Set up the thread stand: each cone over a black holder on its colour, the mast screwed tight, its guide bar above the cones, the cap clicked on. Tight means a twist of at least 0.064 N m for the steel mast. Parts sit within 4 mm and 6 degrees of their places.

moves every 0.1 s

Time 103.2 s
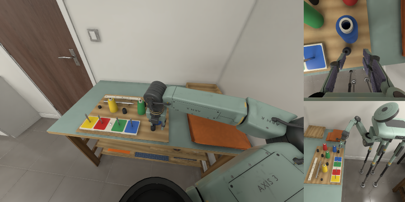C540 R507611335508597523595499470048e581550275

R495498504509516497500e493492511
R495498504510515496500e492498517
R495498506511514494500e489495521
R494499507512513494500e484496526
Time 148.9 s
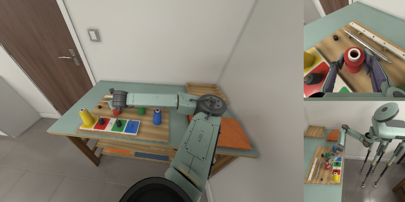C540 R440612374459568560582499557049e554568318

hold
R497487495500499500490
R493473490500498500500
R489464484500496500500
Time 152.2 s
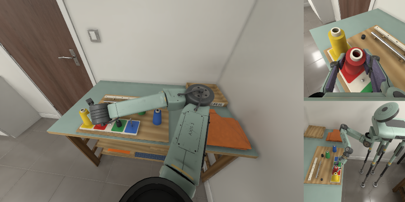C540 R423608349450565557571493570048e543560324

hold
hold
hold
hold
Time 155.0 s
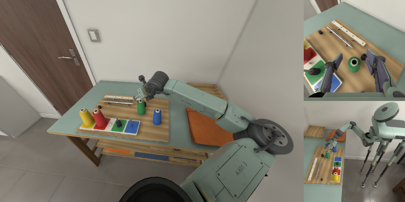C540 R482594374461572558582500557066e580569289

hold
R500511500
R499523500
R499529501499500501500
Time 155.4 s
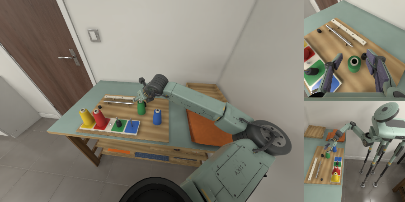C540 R482599374461572558582500557066e580571289

R499530500
R500528500
R500524499
R500514499
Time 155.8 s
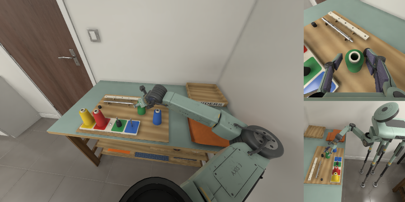C540 R482611374460572557582501557066e580578289

R500505500
hold
R500500500500500500476
hold
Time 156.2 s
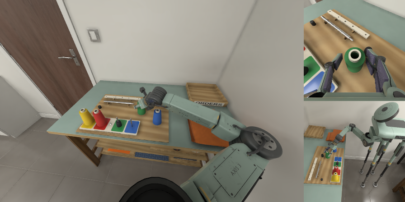C540 R482612374460572557582501557065e580579288

hold
hold
hold
hold
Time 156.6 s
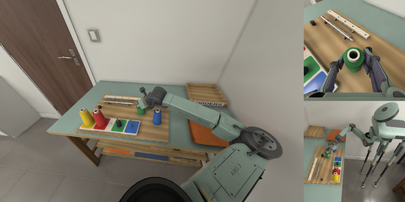C540 R482612374460572557582501557049e580579288

hold
hold
R494488494500498500490e500489500
R487475488500496500500
R480469481500493500500
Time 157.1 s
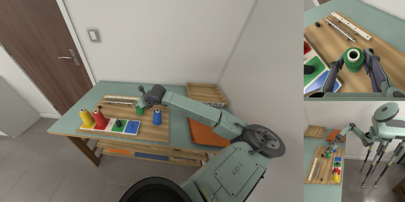C540 R479607372459572556581501559049e580575289

R475469477500490500500
R473471474500488500500
R471471472500488500500
R470473472500488501500
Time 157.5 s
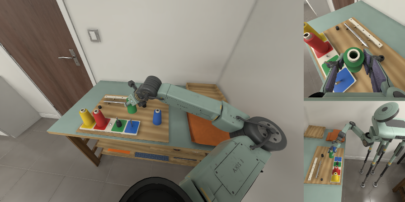C540 R468594361450572549570500571049e578569292

R469475471500488501500
R469479470500490500500
R470485471500493500500
R476497478499495501500
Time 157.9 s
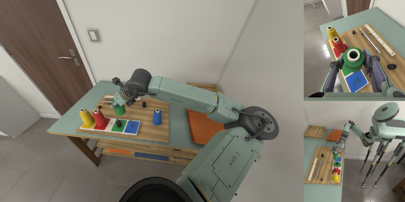C540 R454585348444572541559500580049e573563298

R486507487
R494508495
R499504498
R500501500
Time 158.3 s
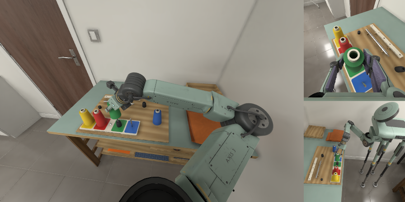C540 R451587345442572539558502582049e572563299

hold
hold
hold
R500503500500500501500
R499509501
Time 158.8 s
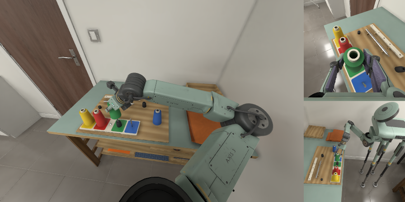C540 R450588345442572539558502582049e572563299

R499520501500500501500
R499530500
R500536500
R501538500
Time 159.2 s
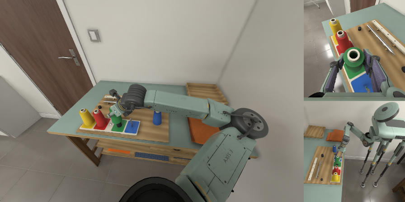C540 R450600345441571539557502582049e573569300

R501530500
R500518499
R500508500
hold
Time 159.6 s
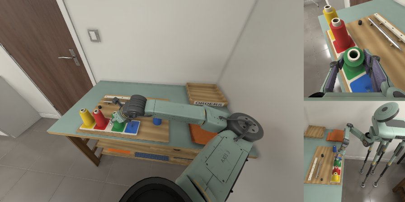C540 R450609345441571539558502582049e573574299

hold
R501501500499500500517
hold
R500500500
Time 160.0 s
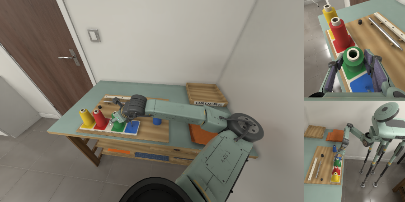C540 R450609345441571539557503582058e573574299

hold
hold
hold
R500491500
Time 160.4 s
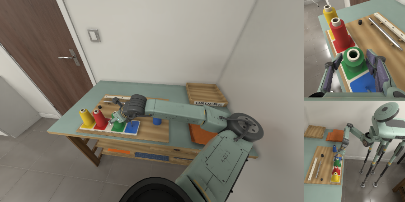C540 R450609345441571539557503582066e573574299

R500476500
R502463503500501500500
R505456507500502500500
R512463516500504500482
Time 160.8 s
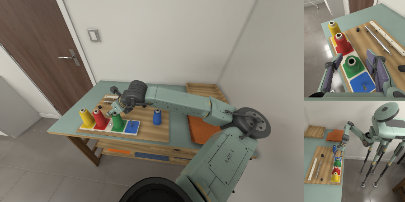C540 R452592347442571540559503580066e573567299

R522479528500507499500
R529497537500509499500
R531508540501510499500
R530514539501510499500
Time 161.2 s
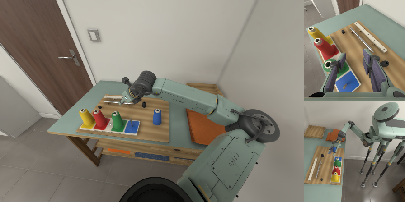C540 R464592363449572548570502572048e575566296

R529517538500510499500
R529520537500510499500
R530523537501510498500
R528524535501508498500
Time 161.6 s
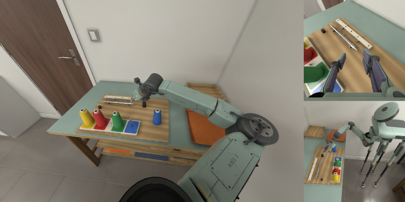C540 R477601379458573554579500561048e576570295

R527525535500507499500
R524524530500505499500
R517521521
R509513512501501500500
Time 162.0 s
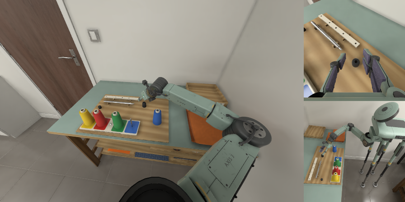C540 R486610390461573556582500557048e576575295

R504506505
hold
hold
hold
hold
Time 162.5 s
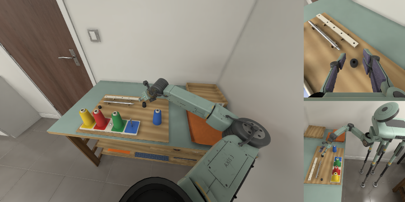C540 R487611391461573557582499557048e576576295

R499512500
R499524500499500500500
R499528500
R500523500
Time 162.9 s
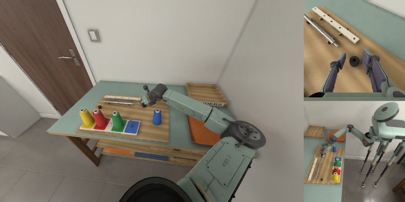C540 R486620391461573556582500557048e576580295

R500514500
hold
R500500500
R500499500500500500477
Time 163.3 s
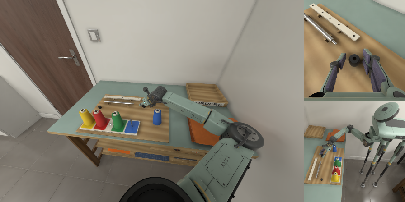C540 R486623391461573556582500557048e576582295

R500500500
hold
hold
hold
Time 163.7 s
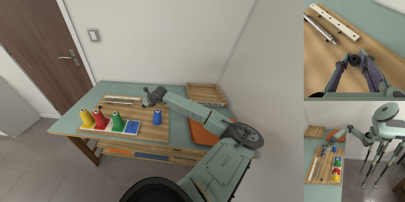C540 R486623391461573556582500557029e576582295

hold
hold
R500501500500500500496
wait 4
R497488491500497500500
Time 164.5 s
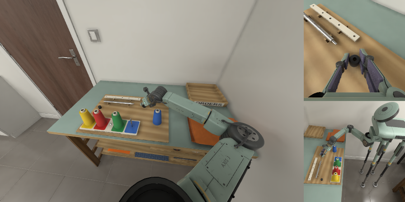C540 R486623391461573556582500557028e576582295

R494476481500493500500
R492471473500488500500
R489473468500484500500
R489475465499481500500
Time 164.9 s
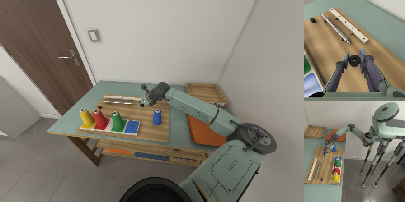C540 R483612380453573550572499569028e579578291

R488476464499481500500
R488478465500481500500
R487478464500481501500
R488479463499481501500
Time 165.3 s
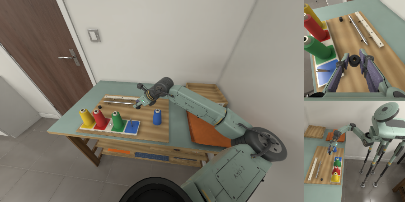C540 R478602365441573535551499586028e581578287

R487481461499481500500
R486483458500484500500
R486488458500487500500
R490500468499492500500
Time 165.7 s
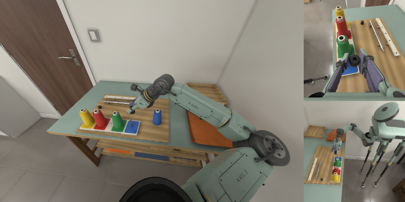C540 R472594347435573520529499596028e582578285

R494511481
R497511492
R499505498
hold
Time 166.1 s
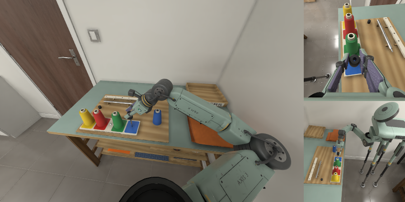C540 R470598342434573518527500596028e583580284

R500501500
hold
hold
hold
R500502500502500500500
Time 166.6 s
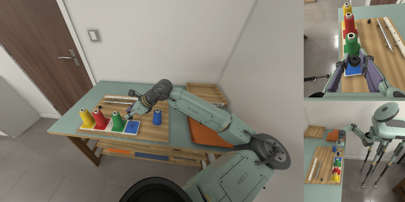C540 R470598342434573518527500596028e583580284

R501505500503500499500
R501510500
R500516500
R500526500
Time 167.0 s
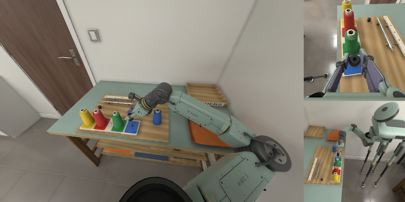C540 R470602342435573520527498596028e583582283

R500535500
R500536500
R500529500
R500520500e499514498
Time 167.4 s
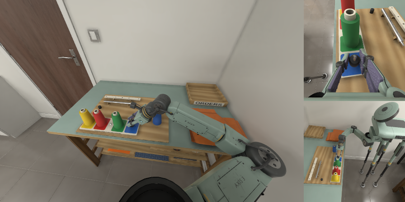C540 R470617342435573520527498596028e584590280

R501510500e499508499
hold
R500501500
hold
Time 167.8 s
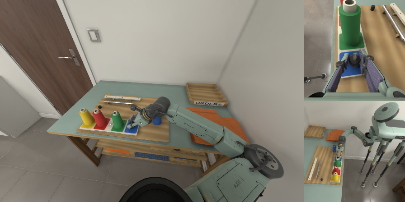C540 R470619342435573520527497596028e584592280

R500501500
R500501500500500500520
hold
hold
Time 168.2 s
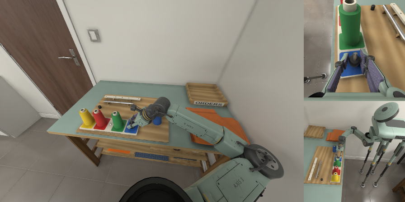C540 R470619342435573520527497596035e584592280

hold
hold
hold
R500497500
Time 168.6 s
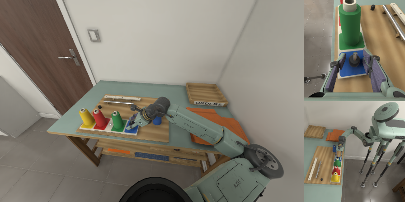C540 R470619342435573520527497596048e584592280

R500482500
R502466501500502500518
R507461502500508501500
R513461504500514502500
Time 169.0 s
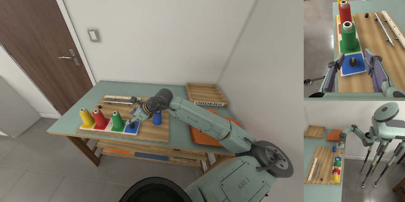C540 R472605343436573525534498594059e584585280

R520466506500517502500
R526470508501518502500
R530476510501518502500
R533480511501519503500
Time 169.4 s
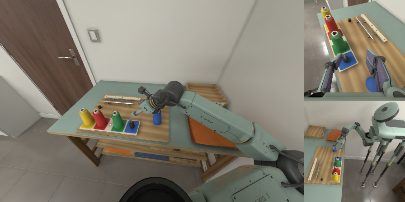C540 R484593346444571543559498581066e588576270

R535484511501519503500
R537488510501518502500
R540494512501518502500
R541501512501516502500
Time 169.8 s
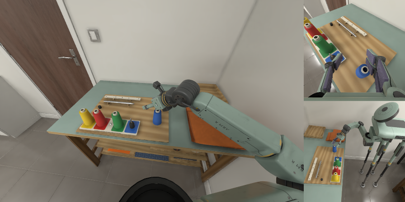C540 R501589351455568558578500562066e590574257

R532510509500510501500
R521516506
R509512503
R503506501
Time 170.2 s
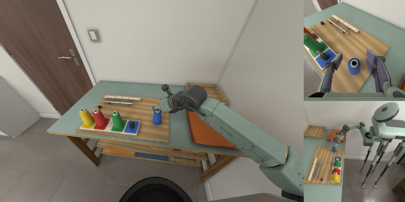C540 R509594353458568560582500557066e591578251

hold
hold
hold
R500512500
R500524500500501500500
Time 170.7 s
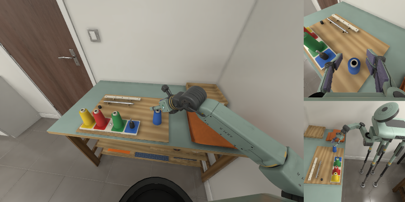C540 R509596353458568560582500557066e591579250

R500529500
R500529500
R500528500
R500524500
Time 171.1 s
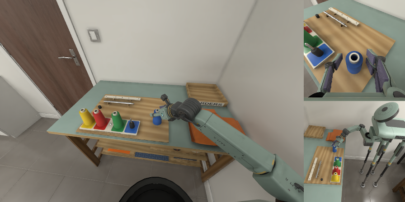C540 R509608353458568561582500557066e591586248

R500515500
hold
hold
R500500500500500499476
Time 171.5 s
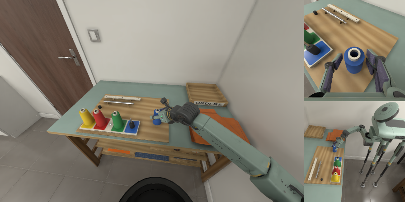C540 R509612353458568561582500557066e591588248

hold
hold
hold
hold
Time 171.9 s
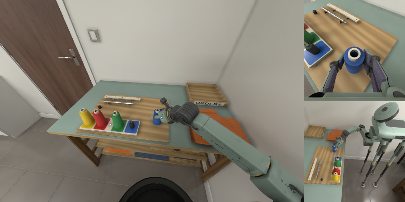C540 R509612353459568561582499557050e591588248

hold
hold
R500500499499500500490
hold
